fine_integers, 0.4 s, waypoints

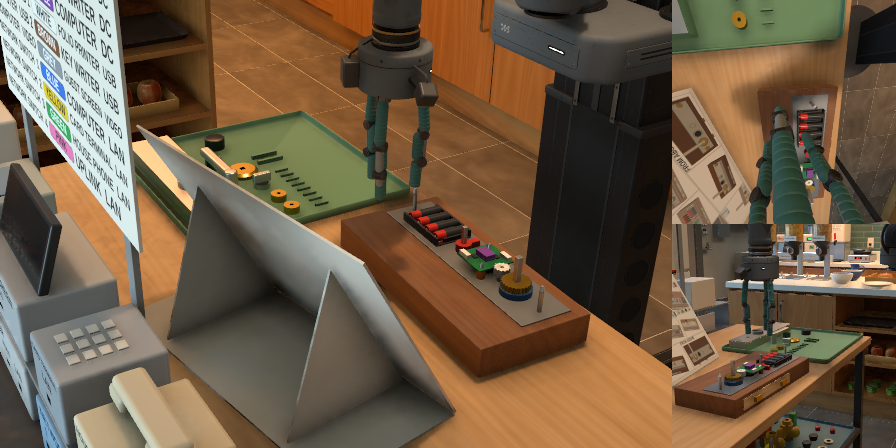R 534 198 948, 1 0 -100, -80 -61 -1, 58. Camera 1228 1229 1567, -44 -75 -49, -86 50 1
53441,19793,94784,-28119,13931,-87,5766

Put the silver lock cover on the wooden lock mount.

61070,7474,94835,-29939,9489,-171,5769
